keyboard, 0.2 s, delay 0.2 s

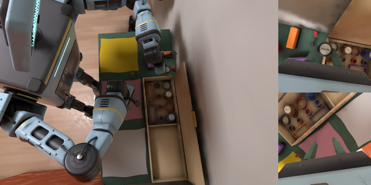R -42 886 187, 24 97 -10, -37 0 -93, 50. L 150 911 386, 42 91 2, 5 0 -100, 43. Base. Camera 1039, 0 96 27, 100 0 0

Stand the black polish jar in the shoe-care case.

L> d4 f16 s15 x13
